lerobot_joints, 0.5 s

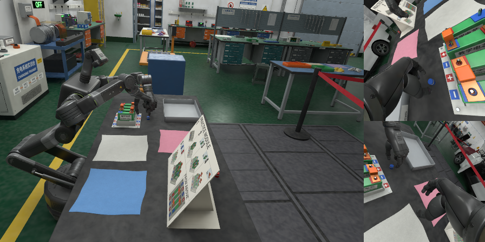R joints 151 67 -104 109 109 -72 9, 500 -261 963, 0 0 -100, 82 57 0, 49, tips 14 15 124, 24 79 125, 6 79 125, -10 40 66, -22 39 60. L joints 111 26 -77 101 92 -67 6, 516 -31 853, 0 1 -100, -34 94 1, 24, tips 15 -20 124, 15 -74 126, 6 -44 74, -10 -41 66, -22 -39 60. Torso joints 101. Base. Camera 606 -1497 1513, 9 90 -44, 100 -6 8
{"right_j1.pos": 151.3, "right_j2.pos": 67.2, "right_j3.pos": -104.2, "right_j4.pos": 109.4, "right_j5.pos": 108.9, "right_j6.pos": -72.3, "right_j7.pos": 9.2, "right_grip.pos": 51, "right_thumb_x.pos": 14.5, "right_thumb_y.pos": 15.0, "right_thumb_z.pos": 124.2, "right_index_x.pos": 23.9, "right_index_y.pos": 78.8, "right_index_z.pos": 125.1, "right_middle_x.pos": 6.3, "right_middle_y.pos": 78.6, "right_middle_z.pos": 124.9, "right_ring_x.pos": -9.8, "right_ring_y.pos": 40.1, "right_ring_z.pos": 66.0, "right_little_x.pos": -21.5, "right_little_y.pos": 38.7, "right_little_z.pos": 59.8, "left_j1.pos": 110.8, "left_j2.pos": 26.4, "left_j3.pos": -77.1, "left_j4.pos": 100.7, "left_j5.pos": 91.8, "left_j6.pos": -66.9, "left_j7.pos": 5.6, "left_grip.pos": 25, "left_thumb_x.pos": 14.8, "left_thumb_y.pos": -19.6, "left_thumb_z.pos": 124.5, "left_index_x.pos": 15.3, "left_index_y.pos": -74.3, "left_index_z.pos": 125.7, "left_middle_x.pos": 6.5, "left_middle_y.pos": -43.7, "left_middle_z.pos": 74.4, "left_ring_x.pos": -9.9, "left_ring_y.pos": -40.6, "left_ring_z.pos": 65.8, "left_little_x.pos": -21.7, "left_little_y.pos": -39.1, "left_little_z.pos": 59.7, "t1.pos": 101.1, "forward.pos": 0.0, "left.pos": 0.0, "turn_left.pos": 0.0}

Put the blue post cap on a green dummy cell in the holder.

{"right_j1.pos": 151.2, "right_j2.pos": 67.1, "right_j3.pos": -104.2, "right_j4.pos": 109.4, "right_j5.pos": 108.8, "right_j6.pos": -72.2, "right_j7.pos": 9.2, "right_grip.pos": 51, "right_thumb_x.pos": 14.6, "right_thumb_y.pos": 15.1, "right_thumb_z.pos": 124.2, "right_index_x.pos": 23.9, "right_index_y.pos": 78.6, "right_index_z.pos": 125.1, "right_middle_x.pos": 6.2, "right_middle_y.pos": 78.3, "right_middle_z.pos": 124.9, "right_ring_x.pos": -9.8, "right_ring_y.pos": 40.1, "right_ring_z.pos": 66.0, "right_little_x.pos": -21.3, "right_little_y.pos": 38.6, "right_little_z.pos": 59.8, "left_j1.pos": 110.3, "left_j2.pos": 26.6, "left_j3.pos": -77.5, "left_j4.pos": 100.9, "left_j5.pos": 91.3, "left_j6.pos": -66.4, "left_j7.pos": 5.6, "left_grip.pos": 25, "left_thumb_x.pos": 14.9, "left_thumb_y.pos": -19.3, "left_thumb_z.pos": 124.5, "left_index_x.pos": 15.3, "left_index_y.pos": -74.3, "left_index_z.pos": 125.6, "left_middle_x.pos": 6.2, "left_middle_y.pos": -43.8, "left_middle_z.pos": 74.0, "left_ring_x.pos": -10.0, "left_ring_y.pos": -40.8, "left_ring_z.pos": 65.6, "left_little_x.pos": -21.4, "left_little_y.pos": -39.0, "left_little_z.pos": 59.3, "t1.pos": 101.4, "forward.pos": 0.0, "left.pos": 0.0, "turn_left.pos": 0.0}
